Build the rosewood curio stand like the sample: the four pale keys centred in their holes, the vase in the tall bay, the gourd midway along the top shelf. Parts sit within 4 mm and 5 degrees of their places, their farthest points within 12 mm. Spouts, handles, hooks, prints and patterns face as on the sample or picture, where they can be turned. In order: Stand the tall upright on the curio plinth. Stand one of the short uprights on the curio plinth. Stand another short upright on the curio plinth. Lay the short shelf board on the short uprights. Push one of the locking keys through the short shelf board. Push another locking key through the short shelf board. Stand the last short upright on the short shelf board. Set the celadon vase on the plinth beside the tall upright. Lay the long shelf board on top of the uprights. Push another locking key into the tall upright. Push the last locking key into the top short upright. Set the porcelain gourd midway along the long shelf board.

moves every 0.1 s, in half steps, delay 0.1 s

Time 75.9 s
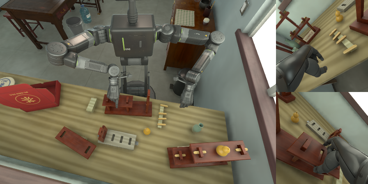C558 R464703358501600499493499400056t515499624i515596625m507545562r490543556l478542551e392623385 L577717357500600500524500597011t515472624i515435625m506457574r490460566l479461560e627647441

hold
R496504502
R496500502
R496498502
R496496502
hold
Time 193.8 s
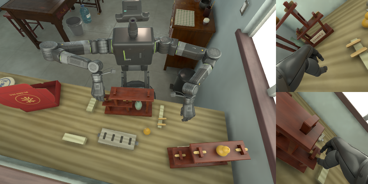C558 R441695358500600500502500400011t515528624i515565626m506544574r490540566l479540559e366640410 L575716332500600500496500600011t515472625i515435626m507457574r490460567l479461559e623662419

hold
R498498501498498501500
hold
hold
Rt500505500i500494500
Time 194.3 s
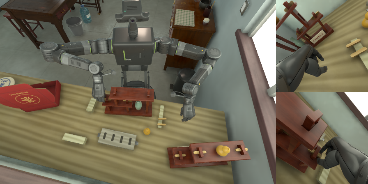C558 R441698358499600499503499400011t515528624i515565626m506544574r490540566l479540559e365641409 L575716332500600500496500600011t515472625i515435626m507457574r490460567l479461559e623662419

hold
Ri500494500
Rt500504500i501494500
Rt500504500i501494500
Rt500502500i501496500
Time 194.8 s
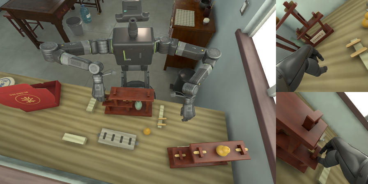C558 R441698358499600499503499400003t515533624i516559626m506544574r490540566l479540559e365641409 L575716332500600500496500600011t515472625i515435626m507457574r490460567l479461559e623662419

Rt500503499i501494498m500500499r500500499
Rt501508497i502491496m500500497r500500497l500500498
Rt501510496i502489495
Rt501511496i502489496m500500497r500500497l501500497
R501498502500504500500m500500497r500500497
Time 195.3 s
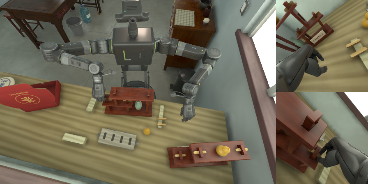C558 R441698358499600499503499400001t515534624i517556626m506544572r491540564l478540558e365641409 L575716332500600500496500600011t515472625i515435626m507457574r490460567l479461559e623662419

R502498504500508500500i501489497m500500497l501501498
R502498504500512500500t501510497m500500497r500500497l500500498
R501500506500512500500e510486490
R501500506500510500500t501509498m500500497r499500497l500500498
R500500504500506500500
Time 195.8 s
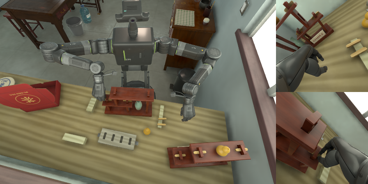C558 R441697359499600499496499400000t515536623i516556626m506544568r491540560l479540555e367639407 L575716332500600500496500600011t515472625i515435626m507457574r490460567l479461559e623662419

Rt501506499m500500497r500501497l500501498
hold
Ri501491497m500501498l500501498
Rt500501499i501493497m500500499r499502500l500501500
R499500503
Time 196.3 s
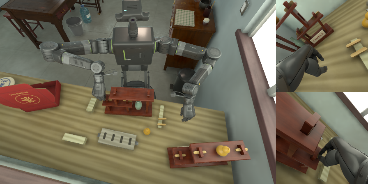C558 R442697359500600499493499400000t515540623i516554626m506545564r491541557l478541552e368638407 L575717332500600500496500600011t515472625i515435626m507457574r490460567l479461559e623661419

R500496500m500499502r499501501l500500501
Rt501502500i501495499r500500501
Rt501503500i501495499m500500501
Rt501504499i501494498m500501499
Rt500500502i500500501m500500508r500498508l501498507
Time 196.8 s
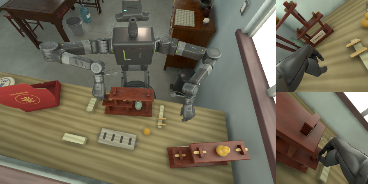C558 R442696358499600499493499400000t515539623i517551625m506544566r490542558l478541553e368638407 L575716332500600500496500600011t515472625i515435626m507457574r490460567l479461559e623661419

Rt500501502
Rt500502501
Rt500498500i500504500m500500503
Rt500490500i499510500
Rt500484499i499509499
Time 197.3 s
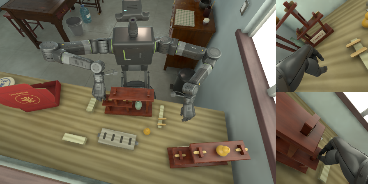C558 R442696358499600499493499400000t515539624i517553626m506544574r490540566l479539560e368638407 L575716332500600500496500600011t515472625i515435626m507457574r490460567l479461559e623661419

Rt500483499i499512499
Rt500490499i499508499
Rt500499500
Rt500503501
R499502503t500504501
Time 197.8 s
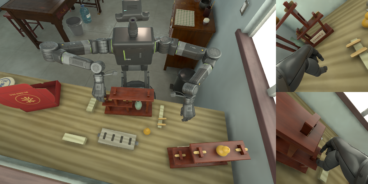C558 R442697358499600499493499400015t515524624i515566625m506544574r490540566l479539560e368638407 L575716332500600500496500600011t515472625i515435626m507457574r490460567l479461559e623661419

R499506503
R502508504
R502508504
hold
R499502503
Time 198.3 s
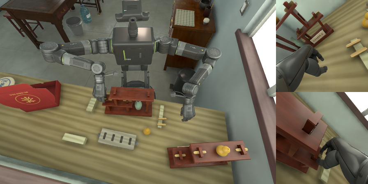C558 R442698359499600499493499400012t515527624i515566625m506544574r490540566l479539560e368638406 L575716332500600500496500600011t515472625i515435626m507457574r490460567l479461559e623661419

hold
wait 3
R498494501 L496496502
R494478501 L477496504
R485458501 L453494505
R457450505 L424494507
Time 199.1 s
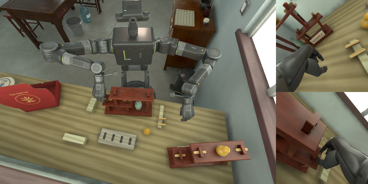C558 R441696359499600499493499400012t515527624i515566625m506544574r490540566l479539560e368638407 L572716332500600500496500600011t515472625i515435626m507457574r490460567l479461559e622661418

R426452506502498499500 L406494508500502500500e471494443
R400464509 L397504508e468496438
R391478509 L405512509e464502438
R389490510 L431524508e469510451
R391494509 L462530505
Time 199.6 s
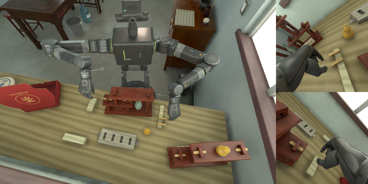C558 R421688360500600500494500400012t515527624i515566625m506544574r490540566l479539560e357647425 L550717334500600500497500600011t515472625i515435626m507457574r490460567l479461559e616661405

R393496508 L488524502
R393498508
R393506508
R397516508
R424526507
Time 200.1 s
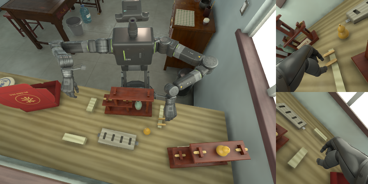C558 R397688362500600500494500400012t515527624i515566625m506544574r490540566l479539560e353664446 L547721334500600500497500600011t515472625i515435626m507457574r490460567l479461559e613663401

R455530504e504532532
R483520502e503520514
hold
R502498499
hold
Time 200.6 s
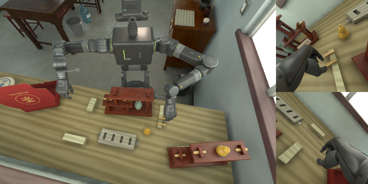C558 R386693363500600500494500400012t515527624i515566625m506544574r490540566l479539560e354671453 L547721334500600500497500600011t515472625i515435626m507457574r490460567l479461559e613662401

hold
L500498500
hold
R505498502 L502498499
hold
R504498500 L503500501
hold
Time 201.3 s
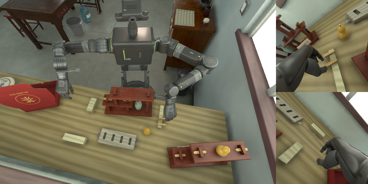C558 R386693363500600500494500400012t515527624i515566625m506544574r490540566l479539560e354671453 L547721334500600500497500600011t515472625i515435626m507457574r490460567l479461559e613662401

hold
hold
L503514501
L503530501
L503536501
L500528500
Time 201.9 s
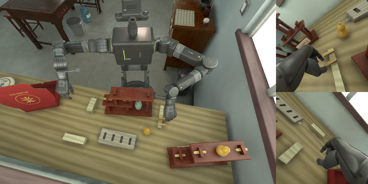C558 R386693362500600500494500400012t515527624i515566625m506544574r490540566l479539560e354670453 L548724334500600500497500600011t515472625i515435626m507457574r490460567l479461559e613664401

L500516500
hold
hold
hold
Lt500494500i501506500
hold
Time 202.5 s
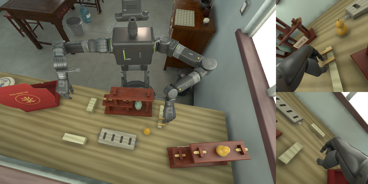C558 R386693362500600500494500400012t515527624i515566625m506544574r490540566l479539560e354670453 L547728334500600500497500600011t515472625i515435626m507457574r490460567l479461559e613666401

Lt500494500i501507500
Lt500494500i501507500
Lt499494500i500506500
Lt500496498i500505498r500500499
Lt501492497i501509496m500500498r500500497l500500498
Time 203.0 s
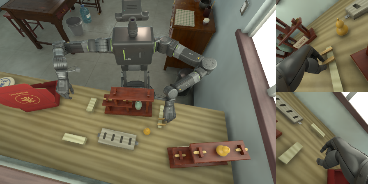C558 R386693362500600500494500400012t515527624i515566625m506544574r490540566l479539560e354670453 L547728334500600500497500600001t515466625i516442627m507457574r490460567l479461559e613666401

Lt501489496i502511495m500500497l501500497
L501488502i502510496m500500497r500500497
L501470502t501488496i502511496m500500497r500500497l501499497
L501442497i502510497m500500497r500500497
L501416490m500500497r500500497l500500498
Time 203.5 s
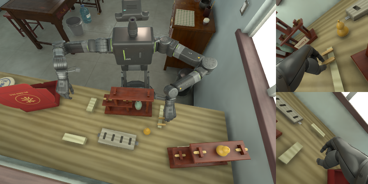C558 R386693362500600500494500400012t515527624i515566625m506544574r490540566l479539560e354671453 L547725334500600500497500600000t515465624i516443625m507456570r490460562l479460556e613665401

L501398486m500500497r500500497l500500498
L503388480e494452494
L502384478t502490497i501512496m500500497r500499497l500499498e491448491
L503382476e488448491
L498380480m500500497l500499498
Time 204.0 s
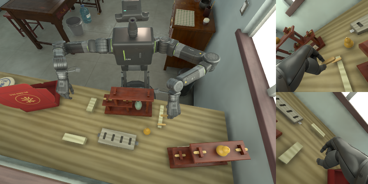C558 R386693362500600500494500400012t515527624i515566625m506544574r490540566l479539560e354671453 L548699329500600500497500600000t515464624i516442626m507456566r490460558l479460553e612655400

L495380487
L487386505500504500500m500499498r499499499l500499499
L477394529500506500500
L465414558500508500500
L456438583500510500500r500498499e497464511
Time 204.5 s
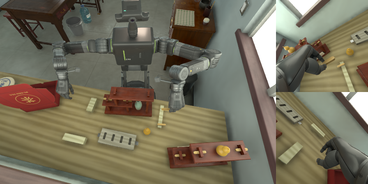C558 R386693362500600500494500400012t515527624i515566625m506544574r490540566l479539560e354671453 L544672330500600500500500600000t515464624i516443626m507455563r490459557l478458551e609644398

L454466596500510500500e501470515
L453488598500510500500e502480512
L463510582501508502500e502492508
L478528551501506502500
L491530521
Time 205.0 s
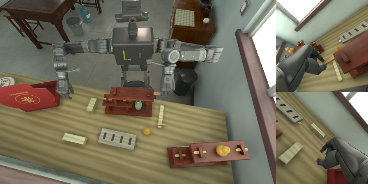C558 R386693362500600500494500400012t515527624i515566625m506544574r490540566l479539560e354671452 L533667351500600499507501600000t515464624i516443626m507455563r490457556l478458551e609638401

L498520505
hold
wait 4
L503500501
hold
L503500501
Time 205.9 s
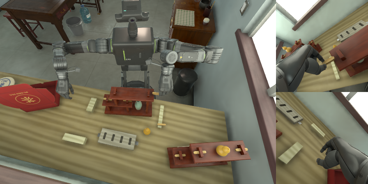C558 R386693362500600500494500400012t515527624i515566625m506544574r490540566l479539560e354671453 L533671353500600500508500600000t515464624i516443626m507455563r490457556l478458551e609640401

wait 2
L502500499501500497500
L500502500499496494500
L497502499500494491500
L496504500499494489500
L493502499500496491500
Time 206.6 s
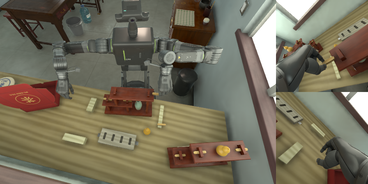C558 R386693362500600500494500400012t515527624i515566625m506544574r490540566l479539560e354671453 L532671353504600499506500600000t515464624i516443626m507455563r490457556l478458551e608639399

L491502500
L489500501
L489500501
hold
L498498501
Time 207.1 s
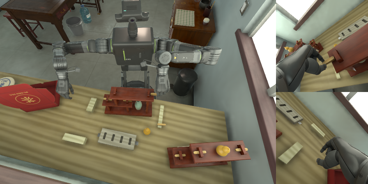C558 R386693362500600500494500400012t515527624i515566625m506544574r490540566l479539560e354671453 L530672353507600499504500600000t515464624i516443626m507455563r490457556l478458551e604637396

hold
hold
hold
L499500503
L496498502
L495498503
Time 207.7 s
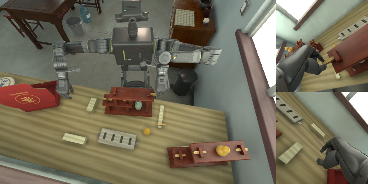C558 R386693362500600500494500400012t515527624i515566625m506544574r490540566l479539560e354671453 L529672353507600499504500600000t515464624i516443626m507455563r490457556l478458551e604637396

L494498501
L494500501
L494500501
L494500501
L492498502
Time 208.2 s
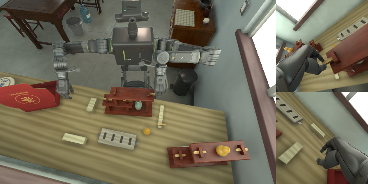C558 R386693362500600500494500400012t515527624i515566625m506544574r490540566l479539560e354671453 L527672353507600499504500600000t515464624i516443626m507455563r490457556l478458551e602636395

L492498502
L489498501
L491498500
L491498500
L492500502
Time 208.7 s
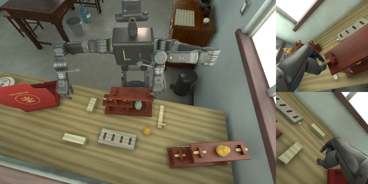C558 R386693362500600500494500400012t515527624i515566625m506544574r490540566l479539560e354671453 L525672353507600499504500600000t515464624i516443626m507455563r490457556l478458551e600635393

L490500503
L490500503
L491498500
L491498500
L491498500
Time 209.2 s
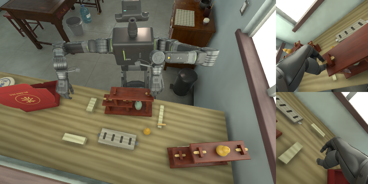C558 R386693362500600500494500400012t515527624i515566625m506544574r490540566l479539560e354671453 L522672353507600499505500600000t515464624i516443626m507455563r490457556l478458551e598635391

L492498502
L492498502
L492500502
hold
hold
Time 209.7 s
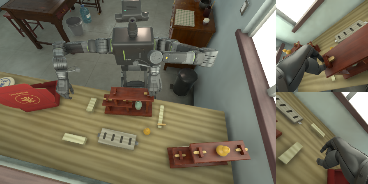C558 R386693362500600500494500400012t515527624i515566625m506544574r490540566l479539560e354671453 L519672354507600499505500600000t515464624i516443626m507455563r490457556l478458551e595634389

hold
hold
L504498500
L505498502
hold
hold
